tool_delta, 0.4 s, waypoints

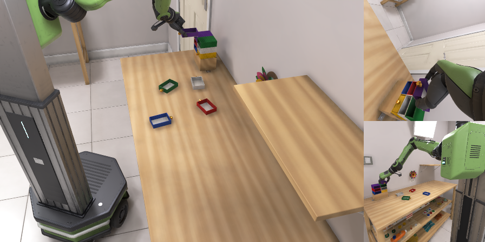R 5 691 1493, 64 76 11, -17 -1 99, 33, tips 15 13 124, 15 76 125, 6 45 64, -10 42 58. Base. Camera 895, 0 65 76, 100 1 0

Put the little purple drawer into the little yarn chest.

R500498500500500501486t500507499i500492499m500500500r500499501 B500500542
